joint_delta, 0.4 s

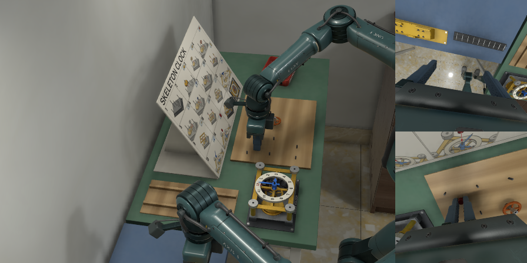R joints 92 44 -107 96 -90 74 -129, 481 -221 23, 0 0 -100, 1 -100 0, 12. L joints 97 51 -87 85 94 -98 34, 515 307 173, 0 0 -100, 0 -100 0, 110. Torso joints 334. Base. Camera 323 913 1139, 21 -70 -68, -97 -22 -7

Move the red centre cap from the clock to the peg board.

R499500500500499499500512 B500500500
